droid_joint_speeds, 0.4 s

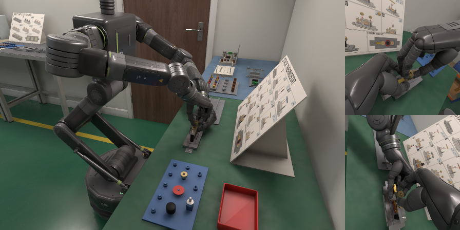R joints 107 62 -116 97 111 -40 -27, 511 -271 68, 0 0 -100, 63 78 0, 11, tips 14 32 124, 25 58 126, 6 59 125, -10 42 58, -21 41 53. L joints 66 -1 -83 60 91 -17 41, 513 -266 34, -32 -82 -47, -93 36 0, 6, tips 15 -31 125, 16 -61 125, 7 -44 65, -10 -42 57, -21 -41 52. Torso joints 254. Base. Camera 628 -962 491, -25 83 -50, 95 30 1

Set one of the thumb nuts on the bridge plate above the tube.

[-0.04, 0.05, 0.08, 0.45, -1.63, -0.20, 2.45, 1.00, 0.004, 0.000, 0.000, 0.000, 0.000, 0.000, 0.000, 0.000, 0.000, 0.001, 0.002, -0.002, -0.002, 0.000, -0.002, 0.01, 0.00, 0.00, 0.00, 0.00, 0.00, 0.01, 1.00, 0.000, 0.000, 0.000, 0.000, 0.000, 0.000, 0.000, 0.000, 0.000, 0.000, 0.000, 0.000, 0.000, 0.000, 0.000, -0.002, 0.000, 0.000, 0.000]
